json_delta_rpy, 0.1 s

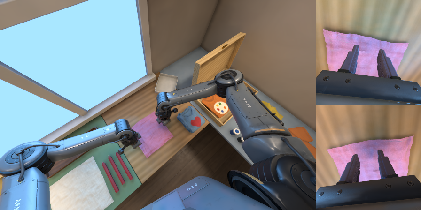R 378 -137 85, 0 0 -100, -97 -23 0, 42. L 328 82 86, 0 0 -100, 97 23 0, 43. Base. Head -25 67. Camera 213 -24 845, 36 -17 -92, -42 -91 0

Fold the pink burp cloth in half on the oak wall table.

{"right": {"position": {"x": 0.0, "y": 0.0, "z": -4.0}}, "left": {"position": {"x": 0.2, "y": 0.0, "z": -3.0}}}
